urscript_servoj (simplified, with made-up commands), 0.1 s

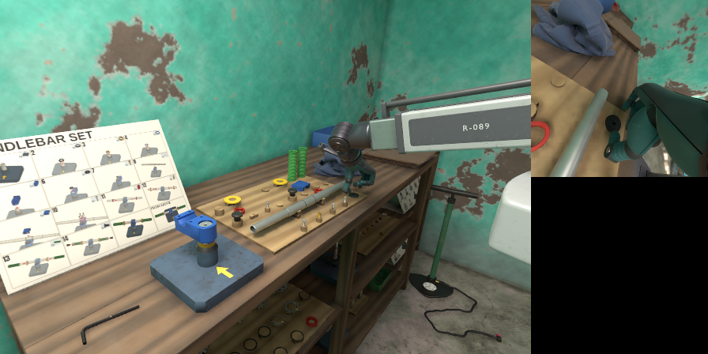R joints -13 75 50 -37 -82 105, 574 3 28, 0 0 -100, 9 -100 0, 23, tips 16 19 106, 16 78 105, 7 36 86, -8 31 78, -18 33 70. Torso joints 687. Base. Camera -53 769 433, 78 -51 -36, -55 -84 2
servoj([-0.2216, 1.3044, 0.050, -0.6487, -1.4345, 1.8343])
rq_move(191)
set_thumb([0.016, 0.019, 0.106])
set_index([0.016, 0.078, 0.105])
set_middle([0.007, 0.036, 0.086])
set_ring([-0.008, 0.031, 0.078])
set_little([-0.018, 0.033, 0.070])
set_torso([0.687])
set_base([0.000, 0.000, 0.0000])

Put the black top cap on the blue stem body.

servoj([-0.2213, 1.2997, 0.050, -0.6483, -1.4302, 1.8361])
rq_move(190)
set_thumb([0.016, 0.018, 0.106])
set_index([0.016, 0.077, 0.105])
set_middle([0.007, 0.036, 0.087])
set_little([-0.017, 0.032, 0.071])
